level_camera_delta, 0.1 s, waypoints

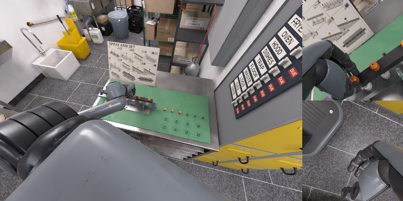R 272 918 -273, -40 62 -67, 31 78 54, 32, tips 17 23 124, 26 71 125, 6 71 124, -15 71 121. L -128 599 424, 0 100 3, -23 3 -97, 10, tips 17 -33 123, 25 -59 125, 6 -60 124, -14 -43 56. Base. Head 31 57. Camera 1619, 0 84 54, 100 0 0

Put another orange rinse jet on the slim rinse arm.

R499500499500499500499t500500500i500500499m500499500r500500500 L500500500500500500504t500502500i500497500m500497500r500500500 B500500500 E497499
